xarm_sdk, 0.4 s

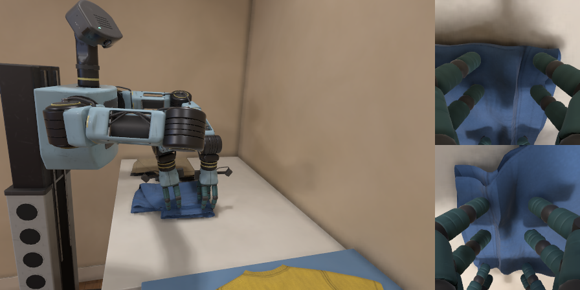R 321 -21 41, 17 5 -98, -11 99 4, 35, tips 19 -24 131, 19 27 131, -19 26 131, -19 -25 131. L 444 -11 36, 0 3 -100, 11 -99 -3, 48, tips 19 31 131, 19 -33 131, -19 -33 131, -19 32 131. Base. Camera 304 -890 492, 18 95 -26, 98 -17 7
right.set_servo_cartesian([321.5, -21.4, 40.5, 177.9, 10.0, -174.2])
right.set_gripper_position(268)
right.move_thumb(18.8, -24.4, 131.1)
right.move_index(18.6, 27.1, 131.0)
right.move_middle(-18.6, 25.7, 130.6)
right.move_ring(-18.6, -25.4, 130.8)
left.set_servo_cartesian([443.6, -11.2, 36.4, -178.1, 0.0, 6.3])
left.set_gripper_position(365)
left.move_thumb(18.6, 31.4, 130.7)
left.move_index(18.6, -32.8, 131.0)
left.move_middle(-18.6, -32.6, 131.0)
left.move_ring(-18.6, 32.5, 130.8)
base.move(0.0, 0.0, 0.0)

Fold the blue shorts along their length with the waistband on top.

right.set_servo_cartesian([322.3, -21.5, 50.9, 177.9, 10.0, -174.2])
right.set_gripper_position(168)
right.move_thumb(18.8, -17.4, 131.1)
right.move_index(18.6, 21.0, 131.1)
right.move_middle(-18.6, 20.2, 130.5)
right.move_ring(-18.6, -19.0, 131.3)
left.set_servo_cartesian([443.8, -10.8, 47.0, -178.1, 0.0, 6.3])
left.set_gripper_position(261)
left.move_thumb(18.6, 24.7, 130.6)
left.move_index(18.6, -24.9, 131.0)
left.move_middle(-18.6, -24.9, 131.0)
left.move_ring(-18.6, 25.7, 130.8)
base.move(-0.2, 0.0, 0.0)
